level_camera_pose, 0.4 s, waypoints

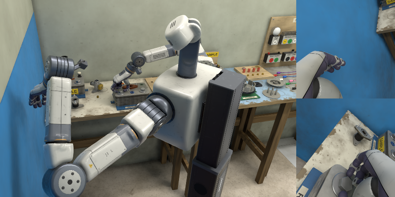R -134 797 1375, 0 100 0, -97 0 -26, 17, tips 17 24 106, 17 69 108, 7 43 74, -10 40 66, -22 39 60. L -321 540 804, 0 100 1, 79 0 -61, 96, tips 15 12 123, 21 -106 124, 4 -106 125, -13 -107 122, -28 -104 102. Base. Camera 879, 2 52 86, 100 -3 0
R467699594500600500403500474017t500500500i500500500m500500500r500500500l500500500 L420635451500600501579500439096t500500500i500500500m500500500r500500500l500500500 B500500500

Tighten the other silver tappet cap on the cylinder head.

R466699594500600500403500475010t500505500i500495500m500500499r500500499 L420635452500600500579500439096
